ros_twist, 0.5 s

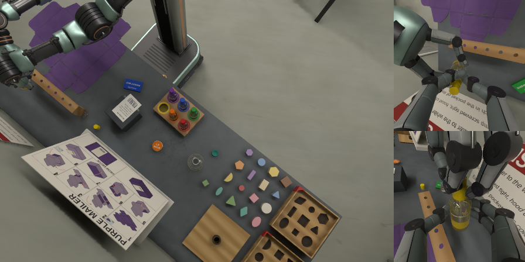R 696 -43 223, 53 66 -54, 85 -44 29, 31, tips 0 -23 144, 12 26 146, -12 25 147. L 690 -19 263, 10 -39 -91, -7 91 -40, 2, tips 0 11 144, 12 5 140, -12 -21 146. Base. Camera 554 746 1303, -13 -10 -99, -63 78 0

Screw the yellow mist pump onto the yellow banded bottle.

right_twist: {linear: {x: 0.000, y: 0.000, z: 0.000}, angular: {x: 0.00, y: 0.00, z: 0.00}}
right_gripper: {position: 0.016}
right_thumb: {thumb_x: 0.000, thumb_y: 0.000, thumb_z: 0.000}
right_index: {index_x: 0.000, index_y: 0.000, index_z: 0.000}
right_middle: {middle_x: 0.000, middle_y: 0.000, middle_z: 0.000}
left_twist: {linear: {x: 0.003, y: 0.002, z: -0.002}, angular: {x: 0.14, y: -0.58, z: -1.34}}
left_gripper: {position: 0.000}
left_thumb: {thumb_x: 0.000, thumb_y: 0.003, thumb_z: 0.003}
left_index: {index_x: 0.000, index_y: 0.000, index_z: 0.000}
left_middle: {middle_x: 0.000, middle_y: 0.000, middle_z: 0.000}
cmd_vel: {linear: {x: 0.000, y: 0.000}, angular: {z: 0.000}}
